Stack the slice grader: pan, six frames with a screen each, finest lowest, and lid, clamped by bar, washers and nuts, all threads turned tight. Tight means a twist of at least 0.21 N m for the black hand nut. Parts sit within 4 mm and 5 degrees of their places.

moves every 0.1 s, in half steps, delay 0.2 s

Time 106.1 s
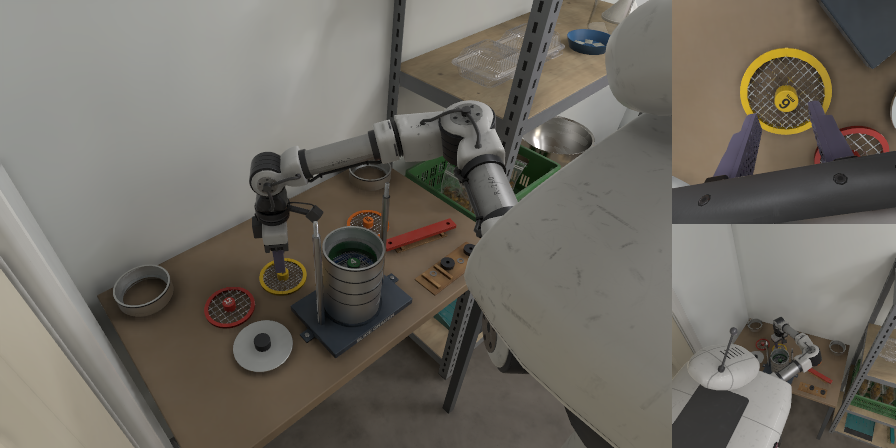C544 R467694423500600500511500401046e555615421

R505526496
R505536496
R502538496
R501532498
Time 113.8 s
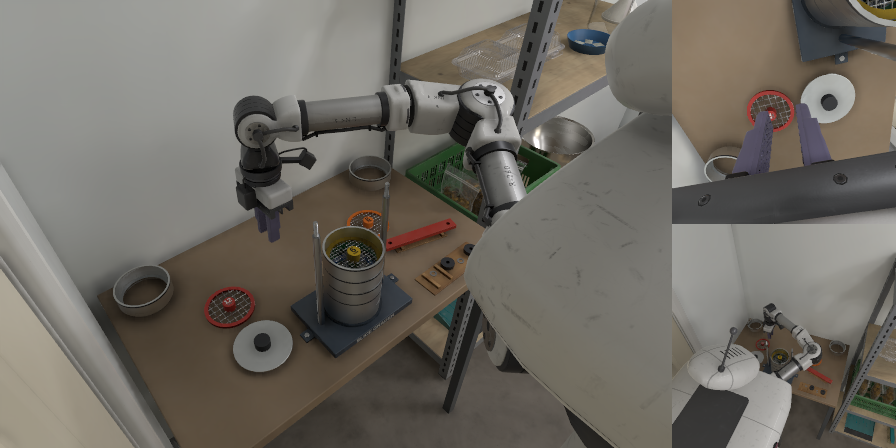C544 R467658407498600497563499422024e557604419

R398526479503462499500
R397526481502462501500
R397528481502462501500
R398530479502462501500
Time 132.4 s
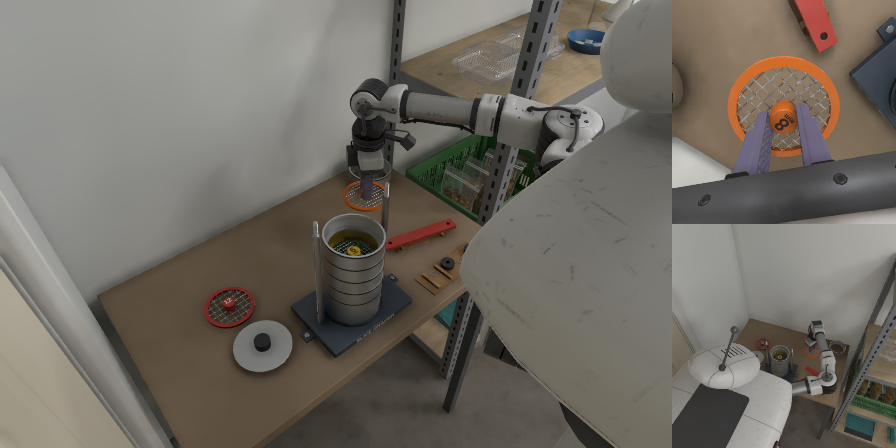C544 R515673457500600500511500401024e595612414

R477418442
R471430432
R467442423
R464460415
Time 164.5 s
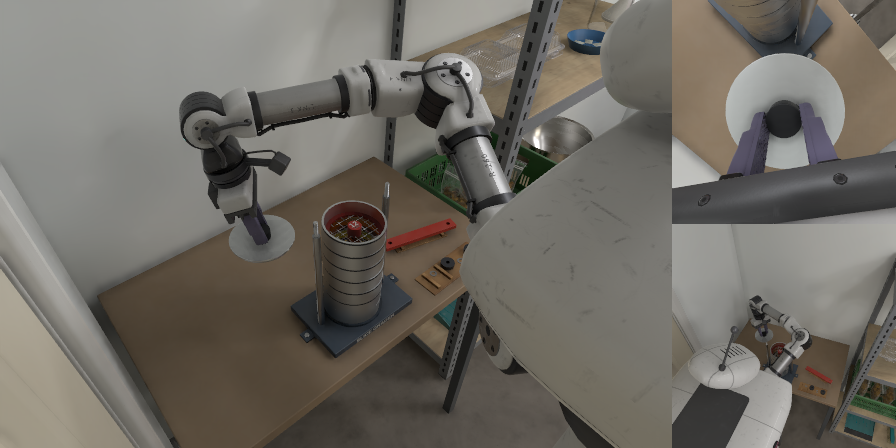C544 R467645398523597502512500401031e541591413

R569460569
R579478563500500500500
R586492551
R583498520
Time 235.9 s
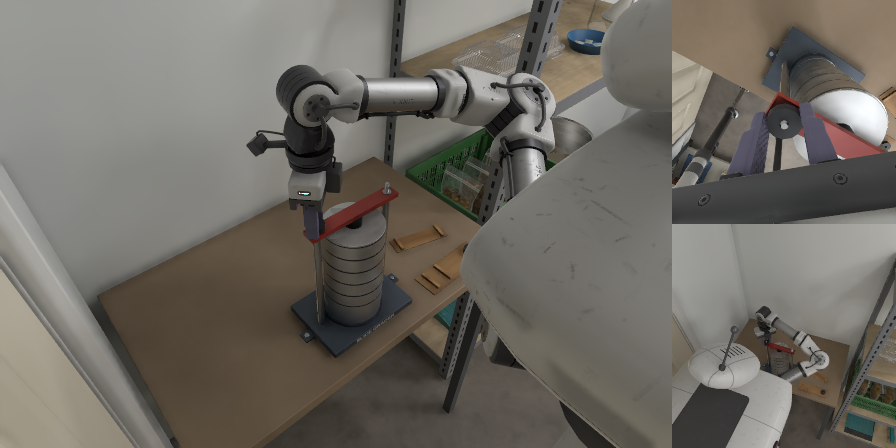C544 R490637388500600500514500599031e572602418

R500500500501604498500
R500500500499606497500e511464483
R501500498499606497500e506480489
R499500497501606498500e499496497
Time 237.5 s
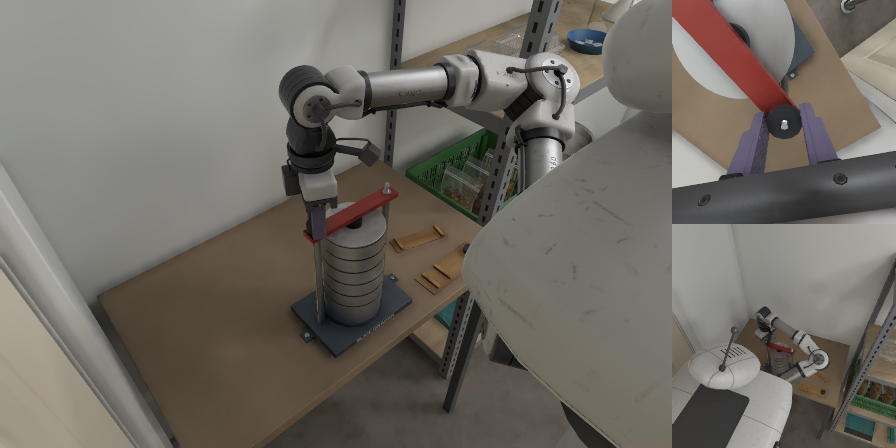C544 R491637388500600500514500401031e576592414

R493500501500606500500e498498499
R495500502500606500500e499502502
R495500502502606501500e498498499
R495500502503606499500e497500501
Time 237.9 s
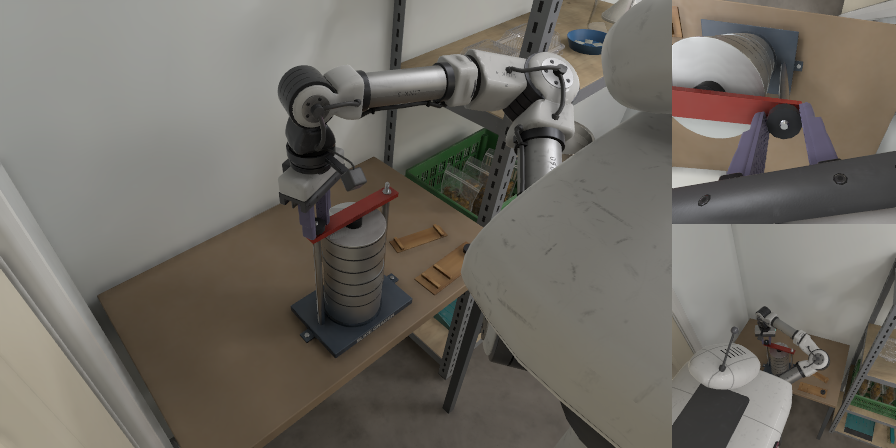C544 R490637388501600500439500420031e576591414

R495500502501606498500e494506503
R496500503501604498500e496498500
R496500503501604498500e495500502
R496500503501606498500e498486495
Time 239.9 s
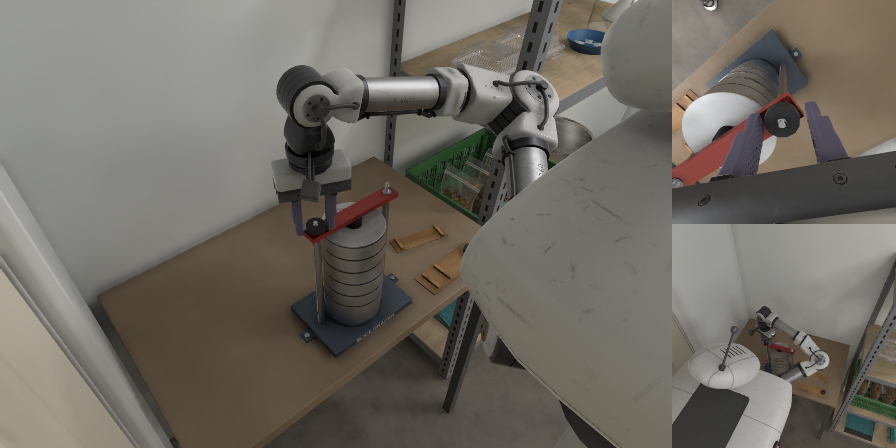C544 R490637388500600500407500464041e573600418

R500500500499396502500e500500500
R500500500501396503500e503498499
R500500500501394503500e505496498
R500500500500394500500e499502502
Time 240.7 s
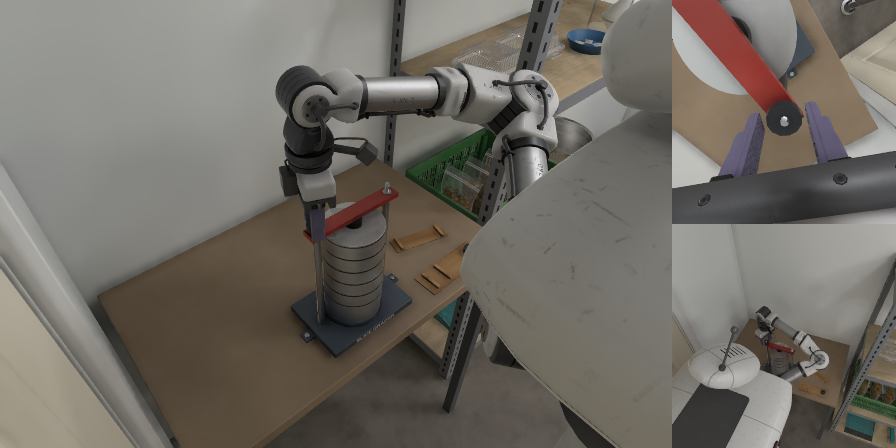C544 R490637388500600500536500407041e572600417

R500500500500396500500e500498500
R500500500499394502500e505496498
R500500500499394502500e500502500
R500500500500394500500e500498500
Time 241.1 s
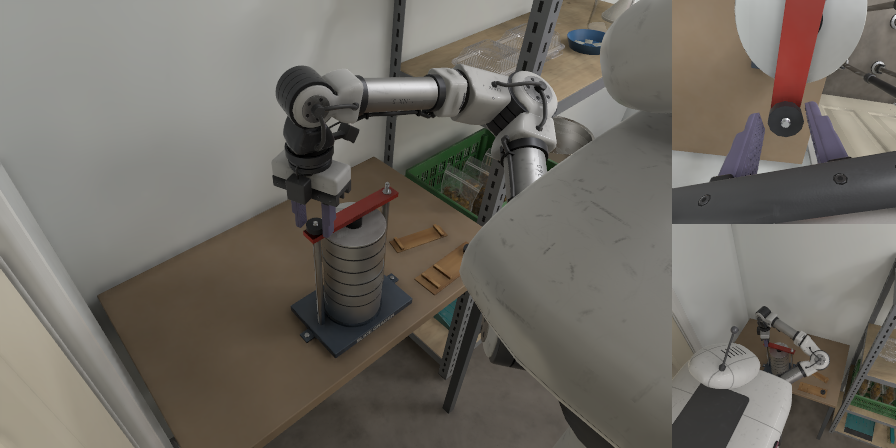C544 R490637388500600500591500459041e572601418

R500500500500394500500e500498500
R500500500500396500500e500498500
R500500500499396502500e501498498
R500500500499394502500e500502500
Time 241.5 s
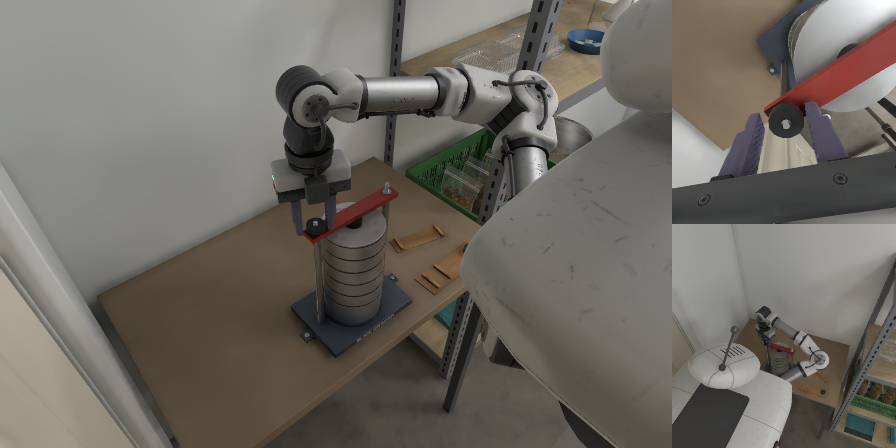C544 R490637389500600500593500536041e572600418

R500500500499394502500e501496498
R500500500500402500500e496506503
R500500500502438501500
hold
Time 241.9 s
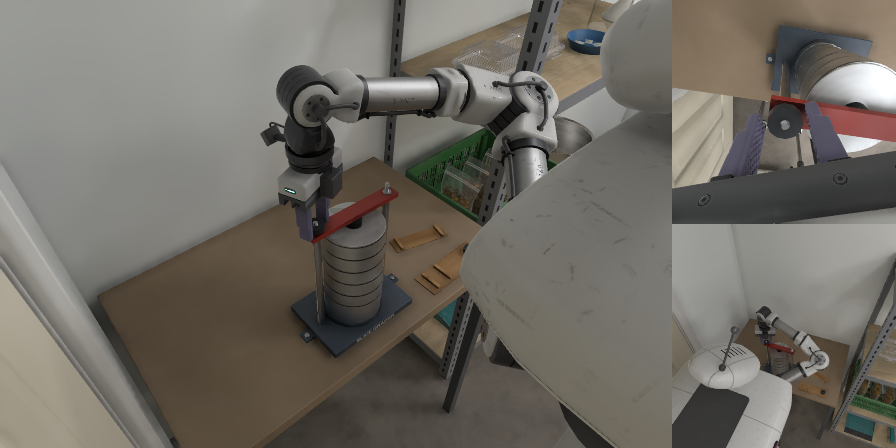C544 R490637388500600500541501591041e572600418

R500500500500496500500
R500500500500500500460
hold
hold
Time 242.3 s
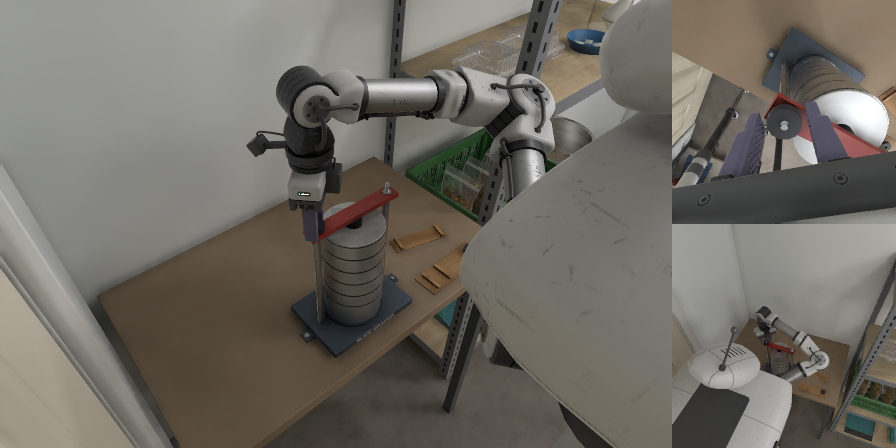C544 R490637388500600500514500599041e572602418

hold
hold
hold
hold
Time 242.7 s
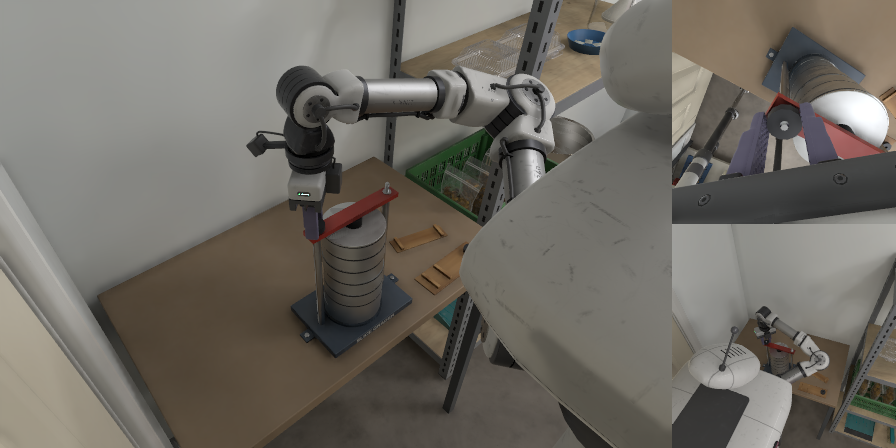C544 R490637388500600500514500599031e572602418

hold
R500500500498542499500
R500500500499586497500e517452482
R501500498499604497500
R501500498500604500500
R501500498501604498500e507480490
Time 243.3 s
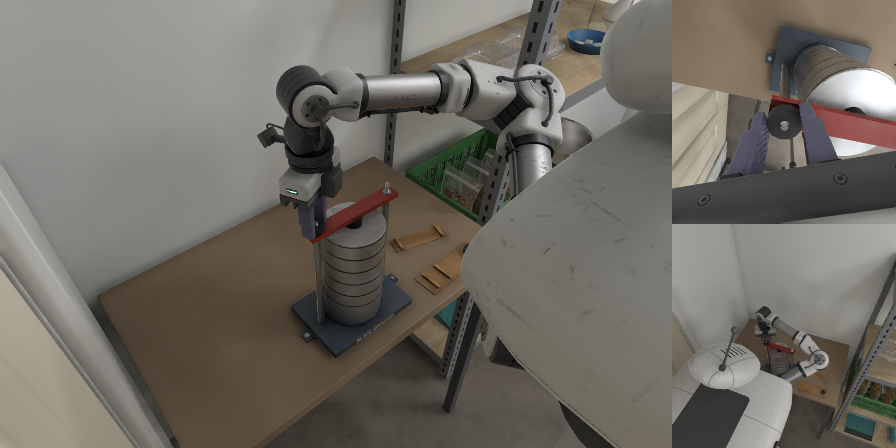C544 R490637389500600500543500590031e573597416

R499500497501604498500e495508504
R499500497499604497500e495504504
R499500497499604497500e497498501
R497500496501604498500e496502503
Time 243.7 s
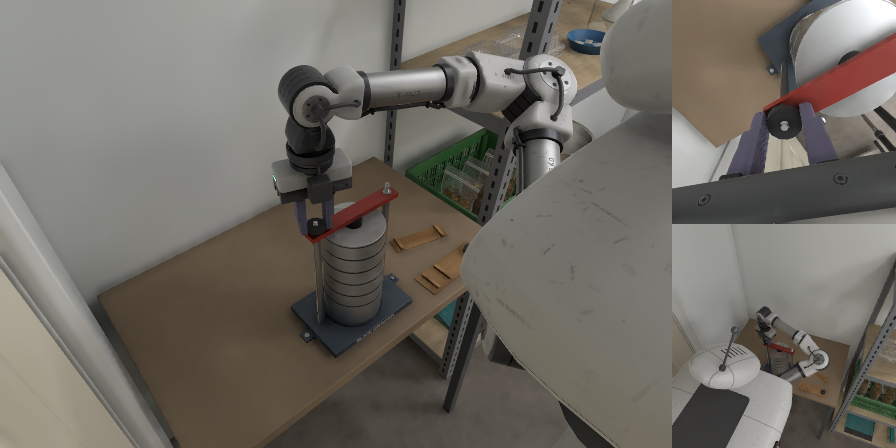C544 R490638389500600500597500525031e576592414

R497500496501604498500e496496498
R496500495498604499500e496500500
R496500495498604499500e498498499
R495500497498604499500e496498500
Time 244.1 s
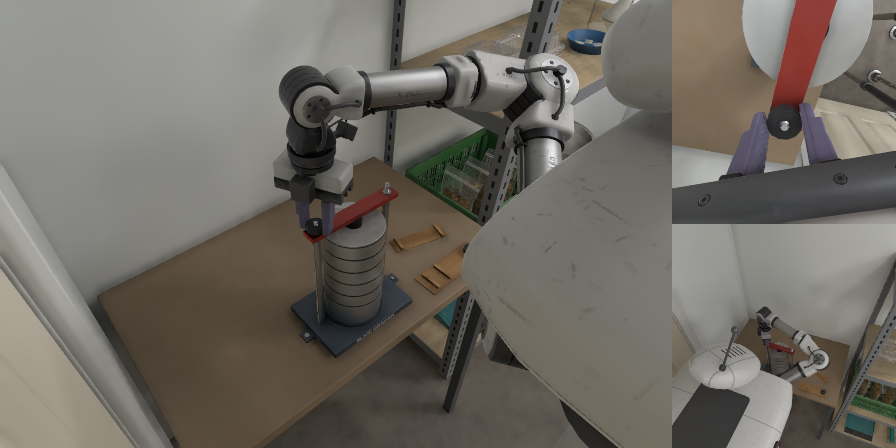C544 R490638389500600501586500450031e576592414

R495500497498604499500e495502502
R494500499498604499500e496498500
R492500498500604500500e494504503
R492500498500604500500e493512508
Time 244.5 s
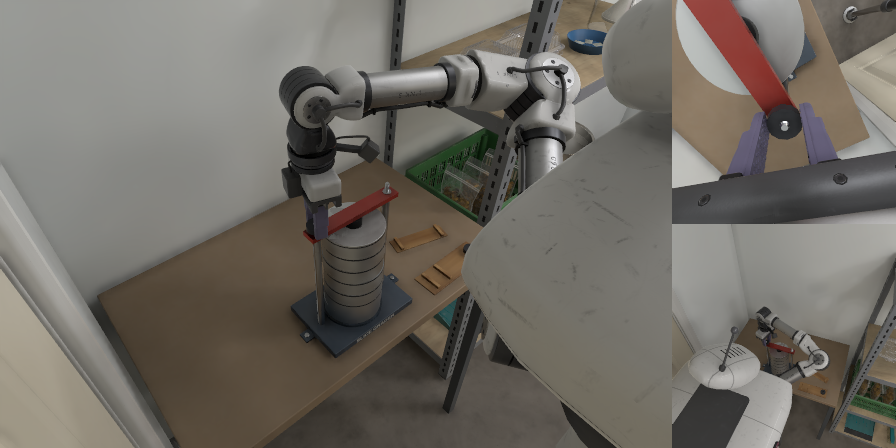C544 R491638389500600501536500407031e576591413

R493500501500604500500e496504503
R493500501500604500500e499504502
R493500501502598501500e502494496
R497500501500564500500
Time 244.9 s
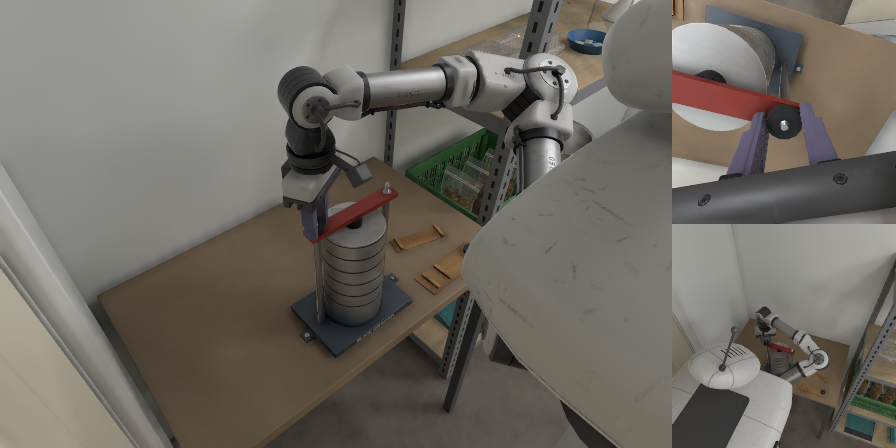C544 R490638388501600500452500412031e575592414

R499500497
hold
hold
R499500497500546500500e497510505
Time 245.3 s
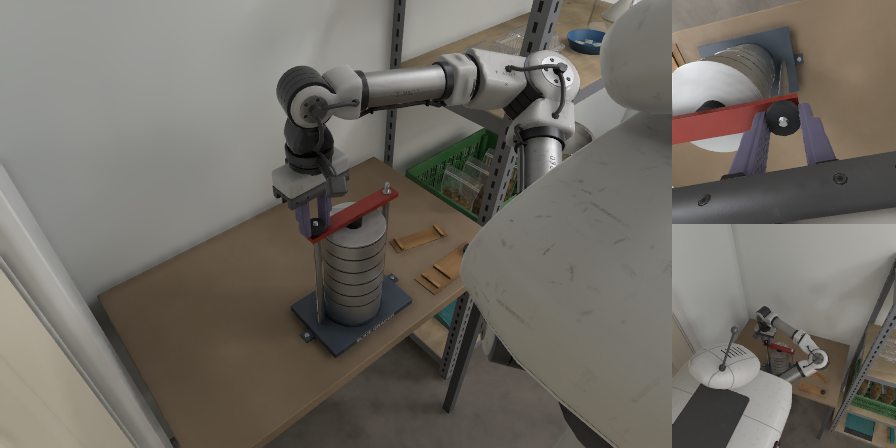C544 R490638389500600500423500436029e576590413

R499500497500584500500e500506504
R499500497500566500500
R499500497500528500500e500500500
hold
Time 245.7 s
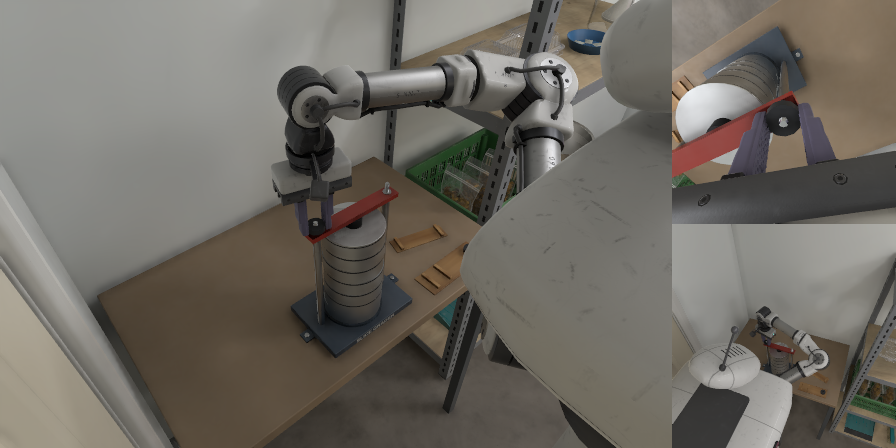C544 R490638389500600500406500466029e576591414

hold
R497500496500504500513
hold
hold
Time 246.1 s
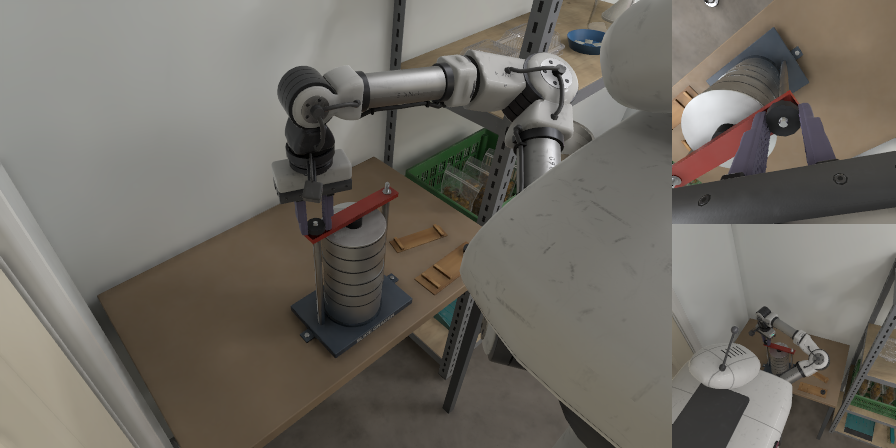C544 R490638389500600500404500471029e576592414

hold
R500498500
R502488501
R502474501
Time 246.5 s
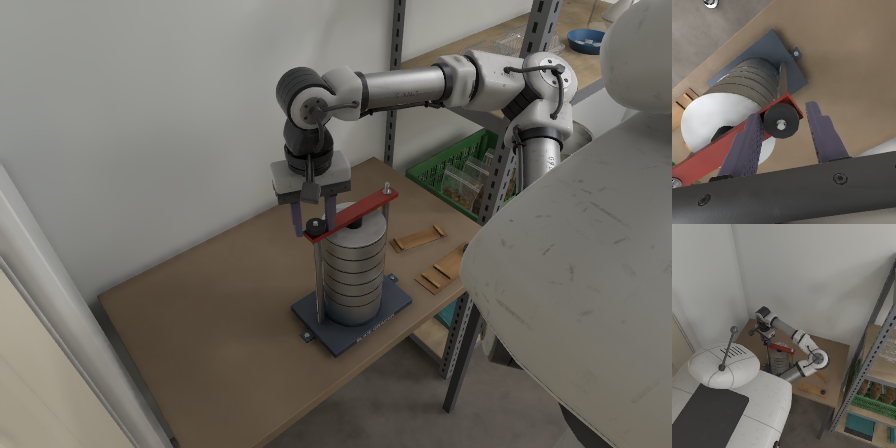C544 R490638388500600500404500472042e575591414

R504456505500498500500
R511448508500496500503
R532460520500490500500
R554478531500484500500
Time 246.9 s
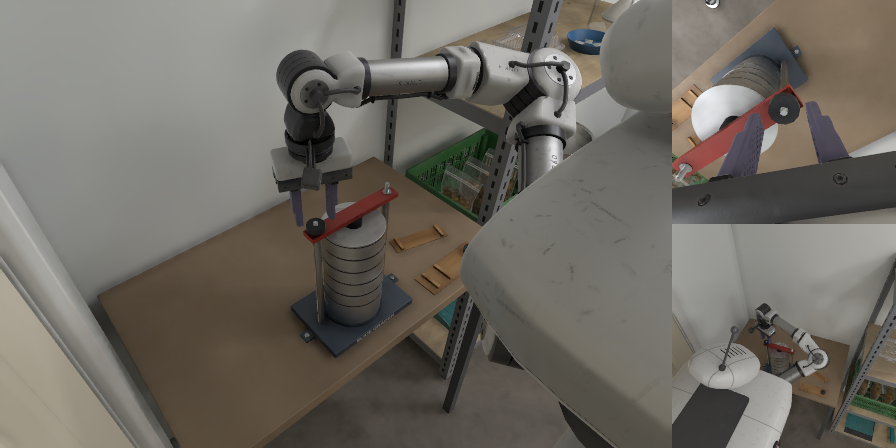C544 R490631389500600500404500472042e576589413

R575492543500480500500
R588498552500476500500
R593502555500472500500e594532473
R595504556500472500500e600512454
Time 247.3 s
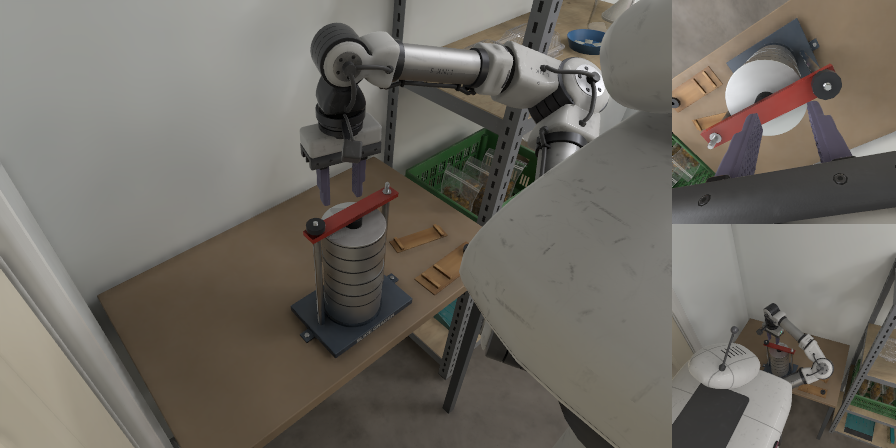C544 R503626396500600500408500460045e586592411

R594510553500472500500e600494438
R592518552500472500500e589500437
R588532552500472500500e579506438
R584546550500470500500e571512441
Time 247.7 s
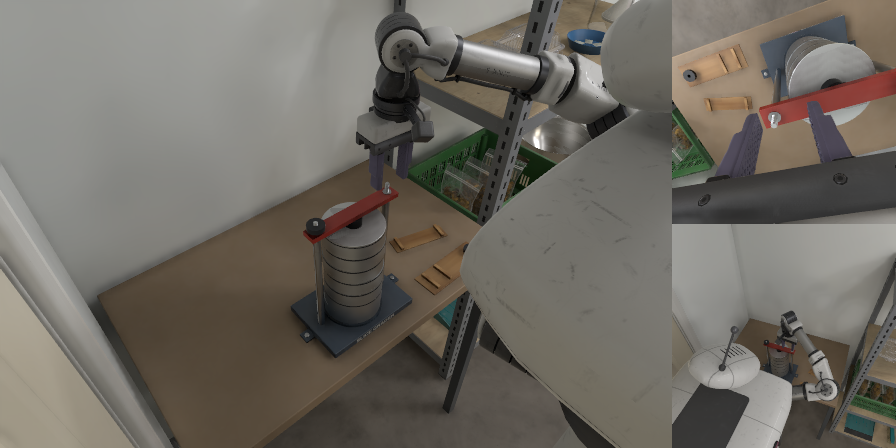C544 R524628408499600500419500442045e607597402

R577560546501470498500e562522449
R571570541500472500500e550540461
R564578537500472500500e544530460
R562582536502472501500e542534461
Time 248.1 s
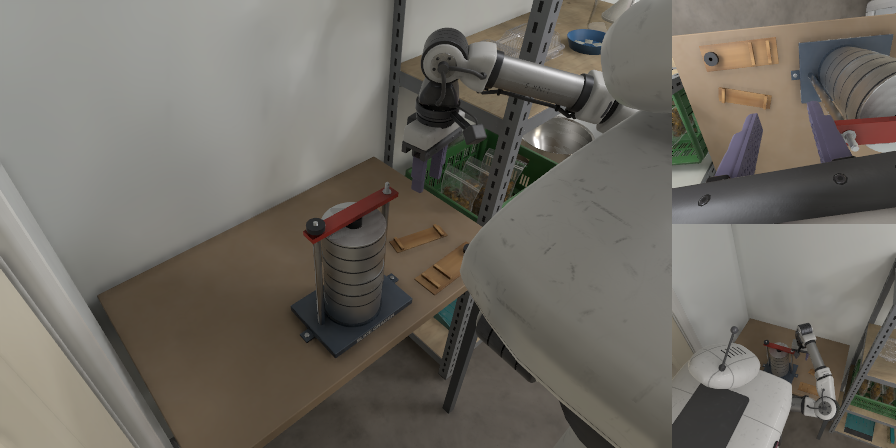C544 R542639418500600500433500426045e623600390

R561582535503472499500
R561582535502474501500
R560582537500474500500
R560584537500472500500
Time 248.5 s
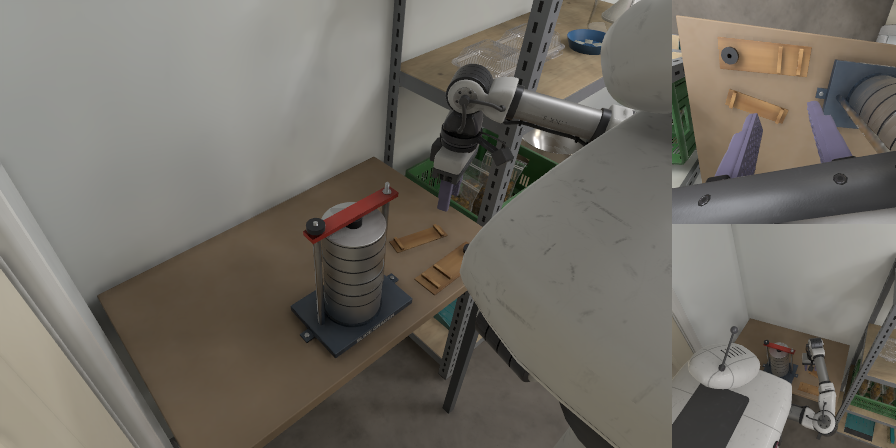C544 R555657426500600500450500413045e632609383

R561584535502472501500
R559582534502474501500
R552584530503474499500
R541586525501474498500
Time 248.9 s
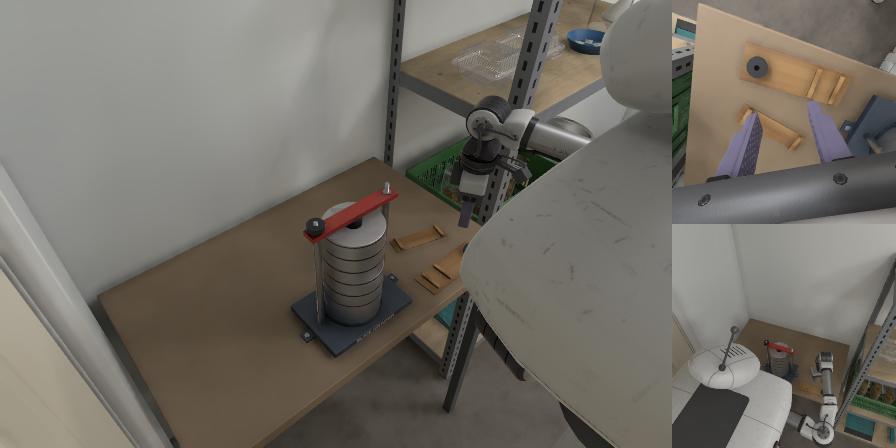C544 R569675434499600499468499405045e637622377

R525574516500478500500
R511556508502484501500
R504536502
R500520500501496498500
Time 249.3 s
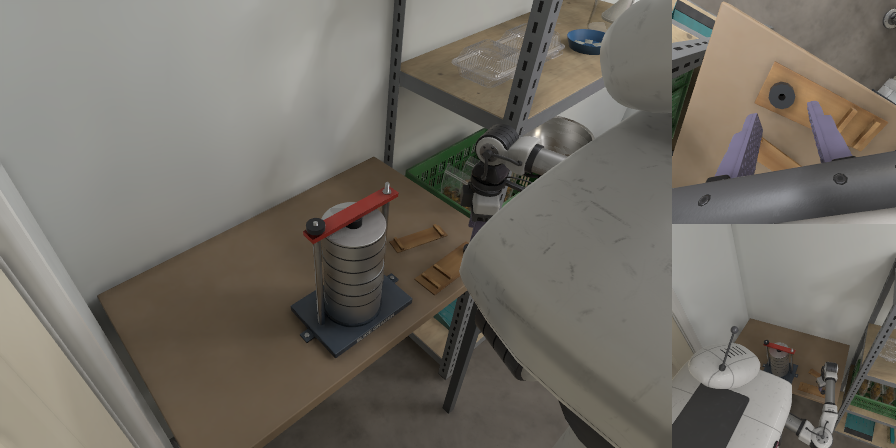C544 R576692438500600499485499401045e639631374

R500508500
R500502500500498500500
hold
R500500500
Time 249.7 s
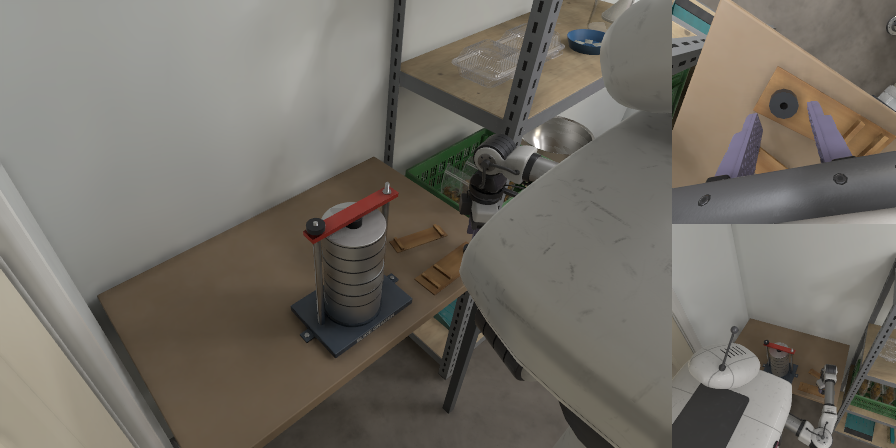C544 R577696438500600500489500401045e639633374

hold
R500506500500496500500
R500512500500492500500
R500522500500488500500
R500530500500486500500
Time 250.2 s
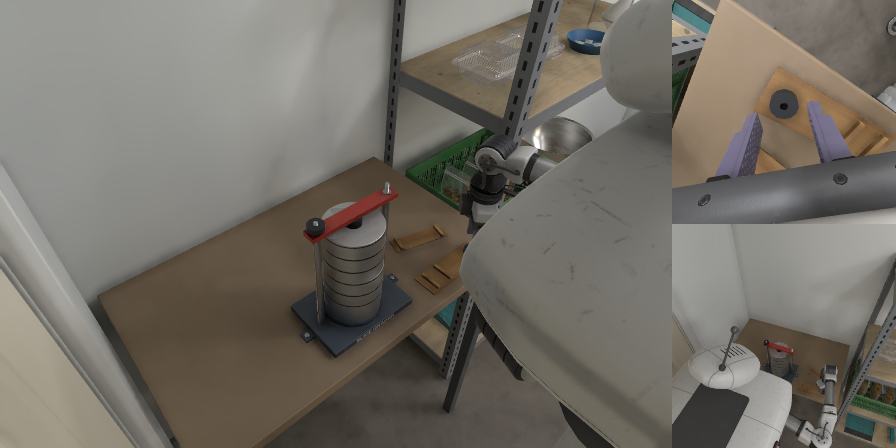C544 R577696438500600500490500400045e639633374

R500530500500490500500
R500524500
R500518500
R500514500
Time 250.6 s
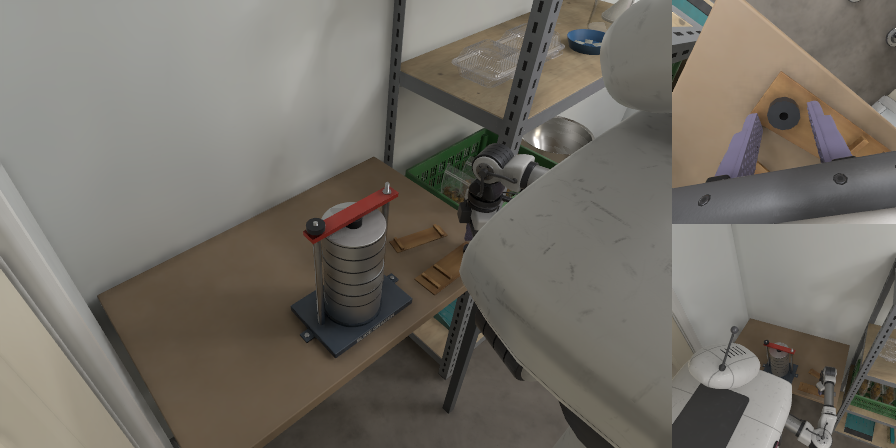C544 R577702438500600500499500400045e639636374

hold
hold
R500500500500500500460
R500500500500500500460
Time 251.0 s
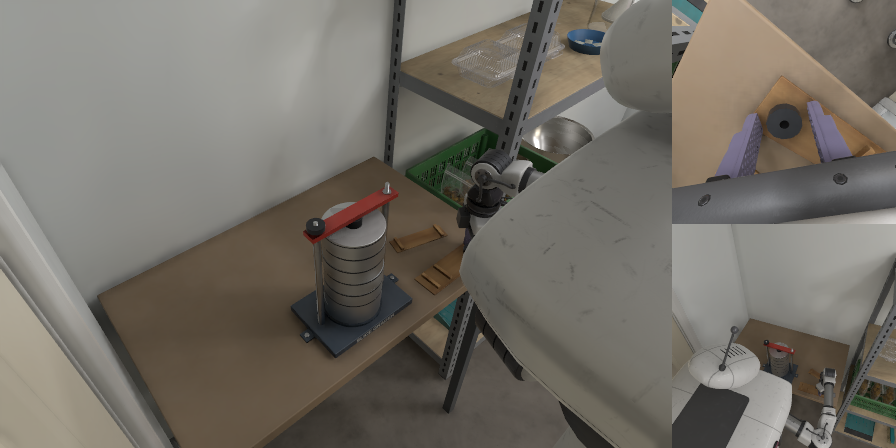C544 R577705438500600500499500400045e639637374

R500500500500500500460
hold
R500500500500500500468
hold
hold
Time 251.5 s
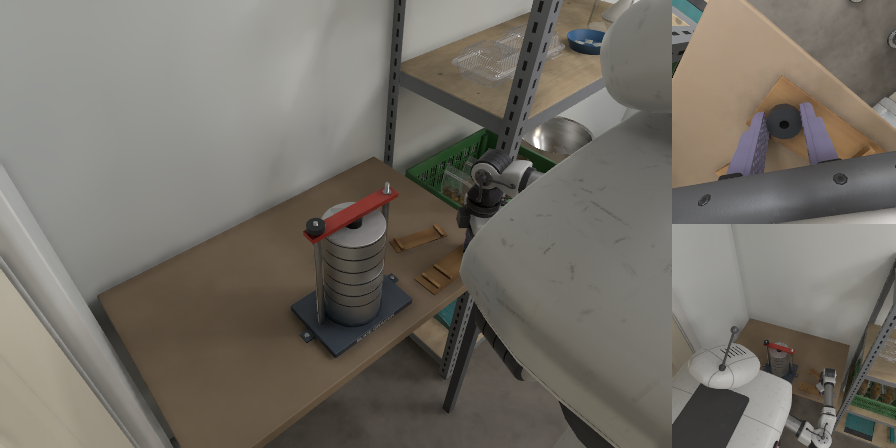C544 R577705438500600500499500400031e639637374

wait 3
R500486500
R498472499500498500500
R495456497500492500500e503484499
R491448495500484500500
R483446493500474500500
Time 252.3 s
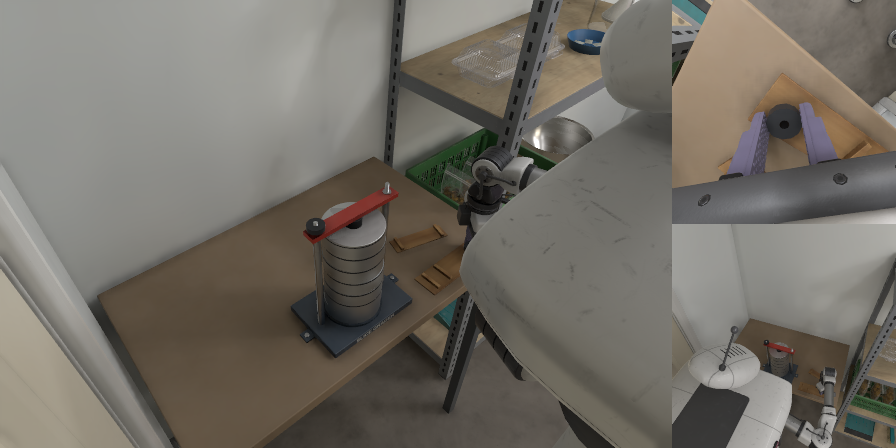C544 R577702438500600500499500400031e639636374

R477452492500466500500
R476456489500464500500
R476456489499464502500
R476454489499462502500
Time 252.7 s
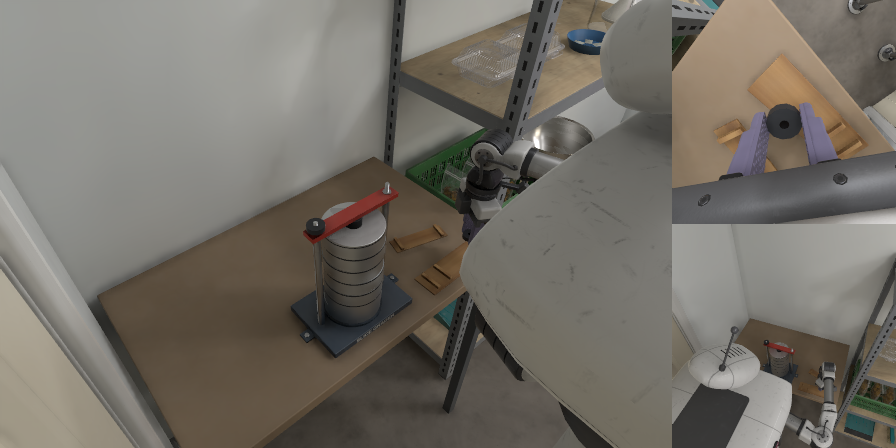C544 R573691437500600500517500402031e639630375

R474456488500462500500
R473456490500462500500
R475454491500462500500
R476454489500464500500
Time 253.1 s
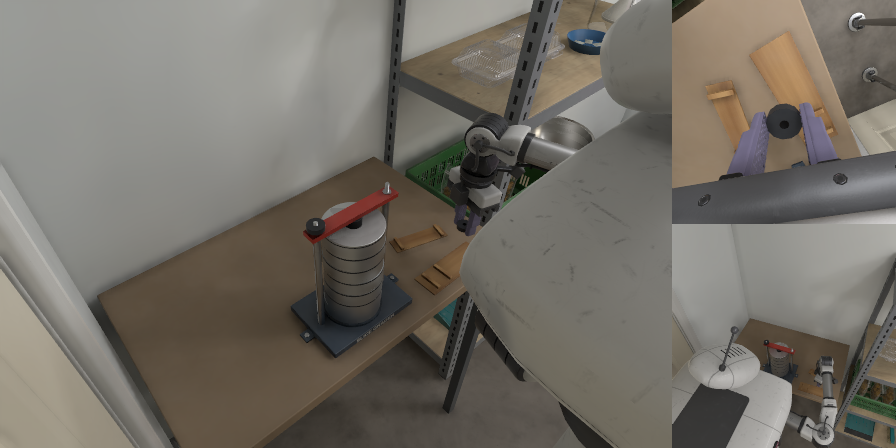C544 R568681435500600500544500410031e637625378

R476456489500464500500
R475456491500462500500
R475456491500462500500
R474456488500462500500
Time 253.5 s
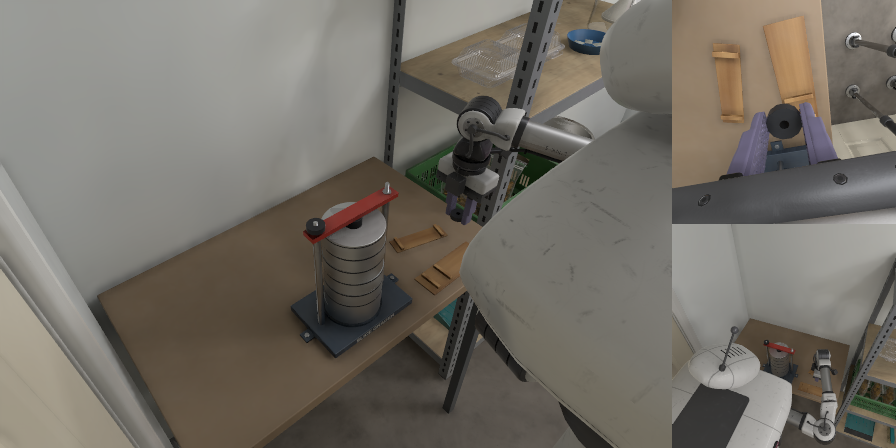C544 R562671432500600500567500426031e635621380

R476456489500464500500
R475456491499464502500
R475454491499462502500e486458509
R475454491500462500500e485450508
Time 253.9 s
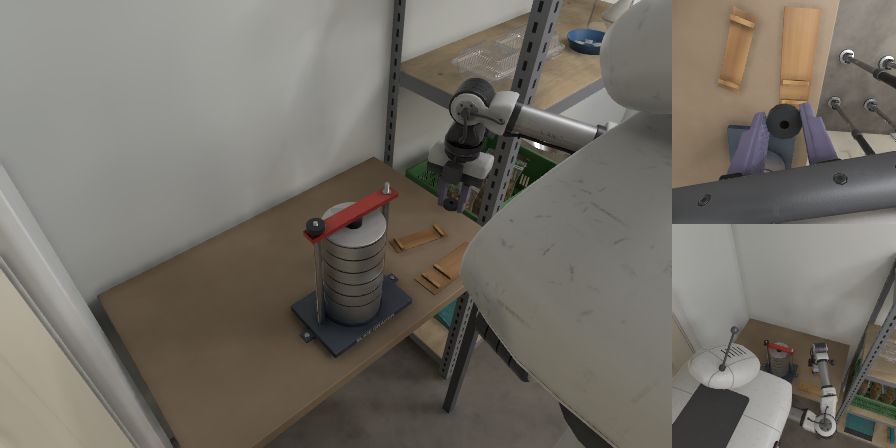C544 R557662430500600501585500447031e633617384

R474454488500464500500e482466513
R474456488500464500500e482472513
R475456491500462500500e485456503
R476456489500462500500e482456504
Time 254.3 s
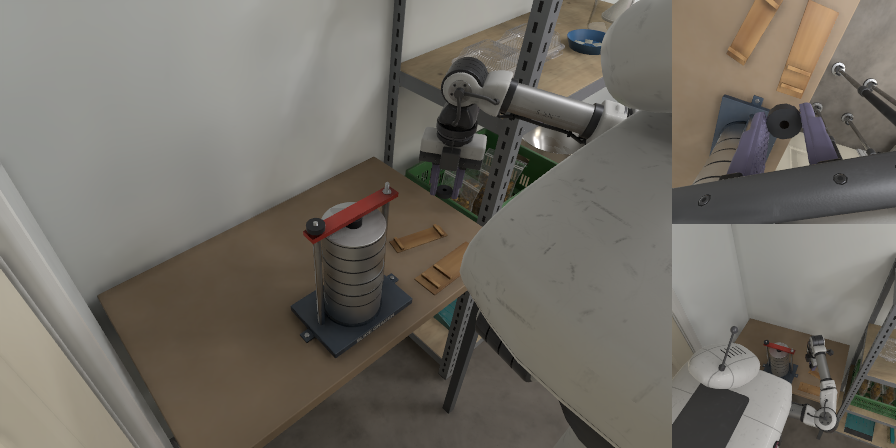C544 R551652428500600500596500473031e629609386

R476456489500462500500e480474512
R475456491500464500500e482486516
R475458491500464500500
R472460489500462500500
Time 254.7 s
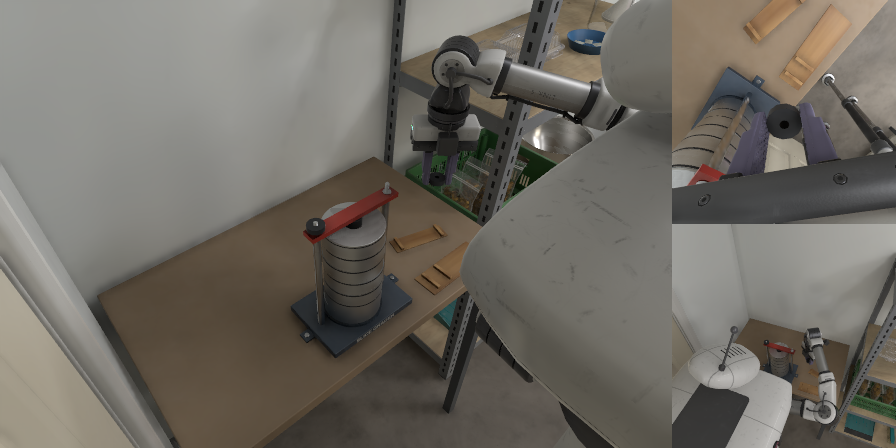C544 R546642426500600500600500501031e626601388

R472462489500462500500
R470466488499462502500
R466472486499462502500
R465476485500464500500
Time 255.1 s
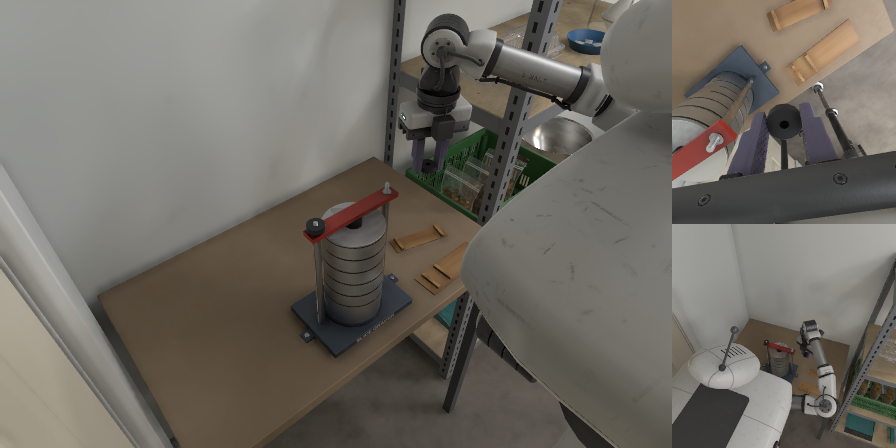C544 R540633424500600500596500529031e621599392

R463478484500464500500
R461482484500462500500e467490523
R459488483500462500500
R455492482500464500500
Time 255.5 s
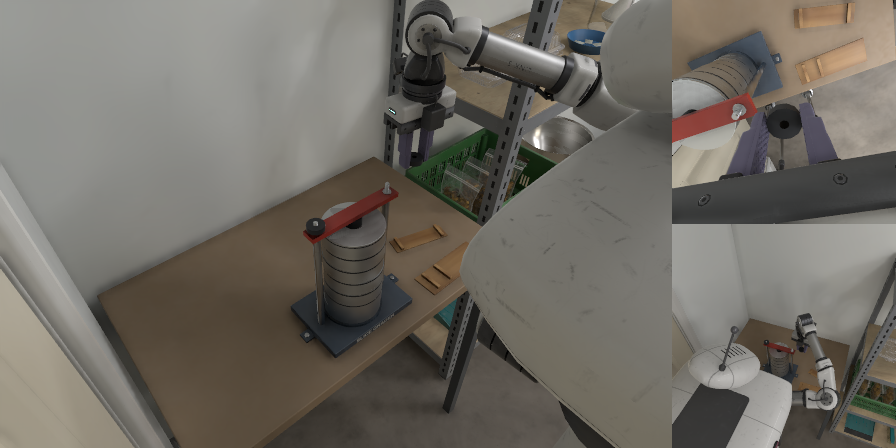C544 R532627421500600500584500554031e615599398

R455496482500464500500
R463502484500466500500
R472508489500472500500
R485512494499480502500
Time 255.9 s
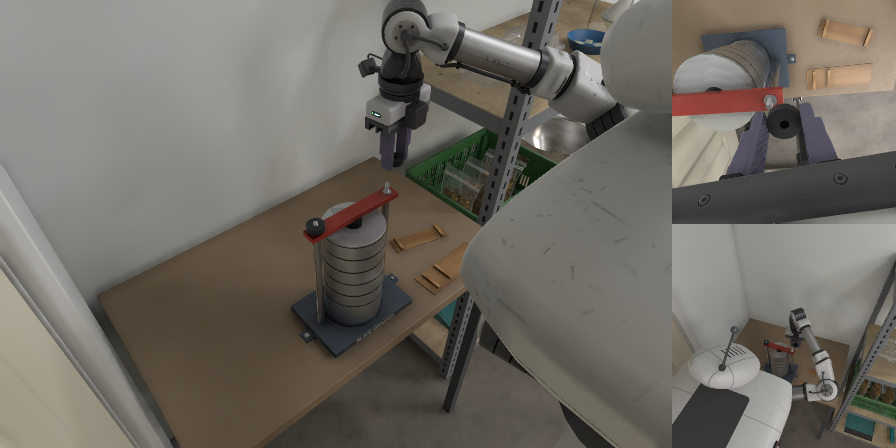C544 R523625417500600500566500575031e607598403

R495512497499488502500
hold
hold
hold
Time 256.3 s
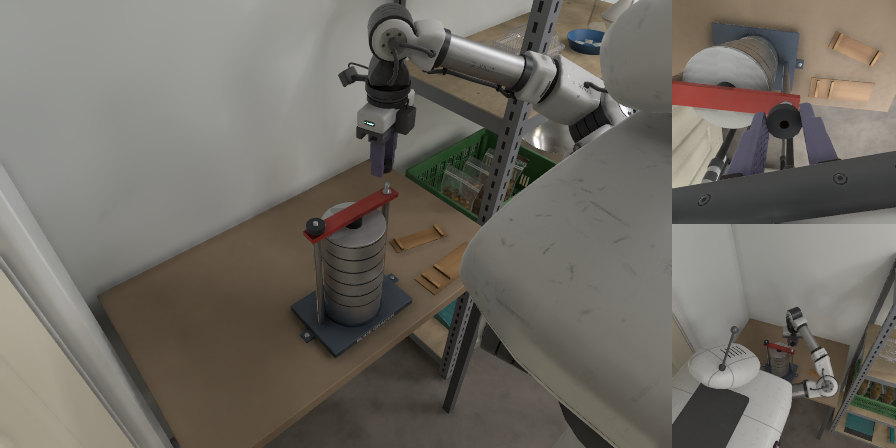C544 R519628415500600500553501585031e603601406

R506506497e510490490
R511514492e518486483
R512518491e518488483
R508520493e514492487
